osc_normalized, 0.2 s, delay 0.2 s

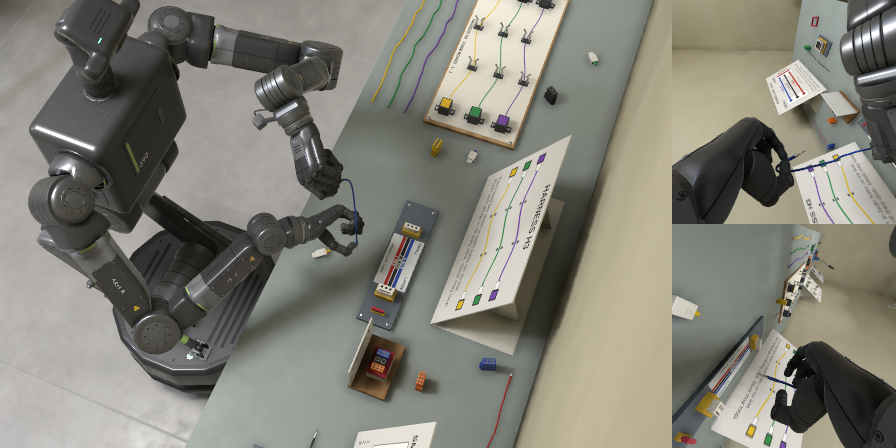R 541 30 133, 90 0 -44, 1 100 0, 11, tips 17 28 106, 18 65 108, 6 43 74, -10 40 66, -22 39 60. L 509 14 372, 75 13 -64, -17 99 0, 0, tips 18 -37 107, 19 -52 109, 6 -45 62, -10 -43 56, -22 -42 51. Base. Camera 862 -722 1724, -21 43 -88, 92 39 -4

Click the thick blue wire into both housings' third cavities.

[0.000, 0.000, 0.000, 0.000, 0.000, 0.000, 0.93, 0.000, 0.000, 0.000, 0.000, -0.012, 0.001, 0.000, 0.000, 0.000, 0.000, 0.000, 0.000, 0.000, 0.000, 0.000, 0.000, 0.000, 0.000, 0.000, 0.000, 0.000, 1.00, 0.000, 0.000, 0.000, 0.000, 0.000, 0.000, 0.000, 0.000, 0.000, 0.000, 0.000, 0.000, 0.000, 0.000, 0.000, 0.000, 0.000, 0.000]
